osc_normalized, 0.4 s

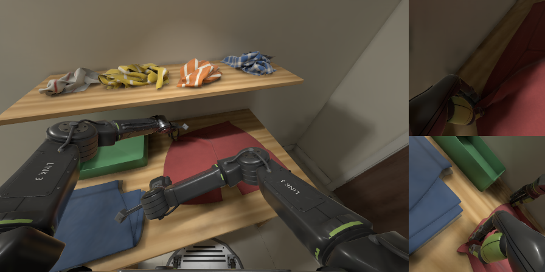R 325 178 16, 3 -6 -100, 91 43 0, 0, tips 15 35 125, 22 49 125, 8 49 126, -12 47 122, -27 49 109. L 658 164 17, 0 -1 -100, -100 9 0, 1, tips 15 -37 125, 20 -54 126, 4 -53 126, -12 -47 122, -28 -49 109. Base. Head 0 46. Camera 103 1 605, 70 0 -72, 0 -100 0

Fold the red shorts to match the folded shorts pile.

[0.001, -0.006, 0.033, 0.006, 0.000, 0.000, 1.00, 0.000, 0.000, 0.000, 0.000, 0.000, 0.000, 0.000, 0.000, 0.000, 0.000, 0.000, 0.000, 0.000, 0.000, 0.000, 0.001, 0.003, 0.010, 0.001, -0.019, 0.008, 1.00, 0.006, -0.027, -0.023, -0.001, 0.019, -0.009, 0.002, 0.008, -0.006, 0.000, 0.000, 0.000, 0.000, 0.000, 0.000, 0.000, 0.000, 0.000, 0.000, 0.000]
